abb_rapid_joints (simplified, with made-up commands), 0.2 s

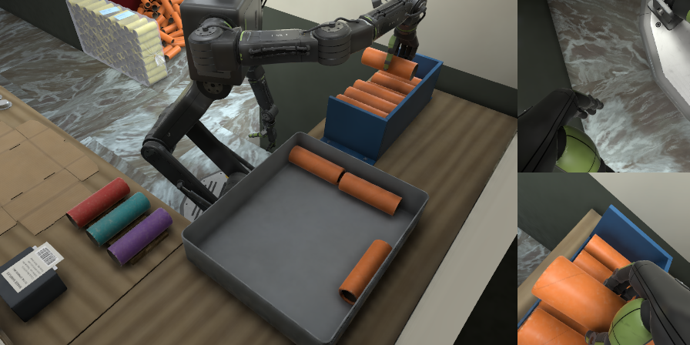R joints 96 -2 -88 51 101 -79 -13, 535 76 1004, -18 -28 -94, 36 87 -33, 47, tips 15 16 124, 20 78 125, 4 78 125, -12 78 122, -28 79 109. L joints -7 15 -24 27 10 -24 14, 37 344 354, -68 15 -72, -73 -9 67, 96, tips 15 12 123, 21 -106 124, 4 -106 125, -13 -107 122, -28 -104 102. Torso joints 402. Base. Camera 397 -1139 1685, -17 68 -71, 97 23 -1
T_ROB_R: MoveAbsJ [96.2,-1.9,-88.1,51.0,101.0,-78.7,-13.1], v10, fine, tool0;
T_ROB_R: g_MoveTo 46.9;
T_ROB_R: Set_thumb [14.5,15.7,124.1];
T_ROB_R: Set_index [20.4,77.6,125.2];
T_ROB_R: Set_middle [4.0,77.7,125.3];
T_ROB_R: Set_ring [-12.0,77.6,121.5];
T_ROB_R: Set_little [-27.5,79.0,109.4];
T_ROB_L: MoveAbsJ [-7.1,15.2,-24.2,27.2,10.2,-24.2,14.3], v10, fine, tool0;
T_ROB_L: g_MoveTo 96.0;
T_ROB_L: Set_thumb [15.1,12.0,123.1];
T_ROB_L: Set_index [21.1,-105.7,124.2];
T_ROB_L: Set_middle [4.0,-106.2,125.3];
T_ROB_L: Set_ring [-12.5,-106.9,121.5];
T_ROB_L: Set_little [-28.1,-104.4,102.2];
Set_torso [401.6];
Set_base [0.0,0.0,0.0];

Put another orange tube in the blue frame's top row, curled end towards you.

T_ROB_R: MoveAbsJ [93.9,-4.0,-88.6,46.5,99.8,-77.4,-15.1], v150, fine, tool0;
T_ROB_R: g_MoveTo 45.0;
T_ROB_R: Set_thumb [14.5,15.6,124.1];
T_ROB_R: Set_index [20.4,78.2,125.2];
T_ROB_R: Set_middle [4.0,78.2,125.3];
T_ROB_R: Set_ring [-12.0,78.1,121.5];
T_ROB_R: Set_little [-27.5,80.0,109.4];
T_ROB_L: Set_thumb [15.0,12.0,123.1];
Set_base [-0.1,0.0,0.0];
